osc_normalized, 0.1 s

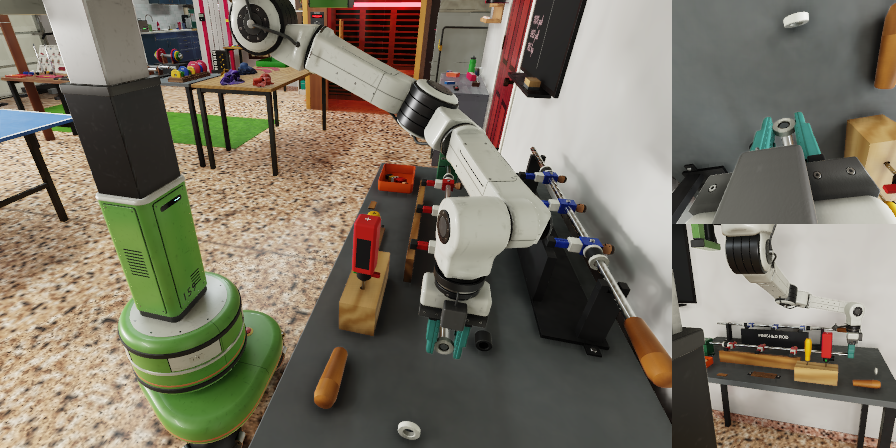R 754 -332 898, 0 0 -100, -100 1 0, 31. Base. Camera 693 -782 1366, -23 83 -50, 96 26 0

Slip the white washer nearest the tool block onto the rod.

[0.001, 0.014, 0.002, 0.000, 0.000, 0.000, 0.47, 0.000, 0.000, 0.000]
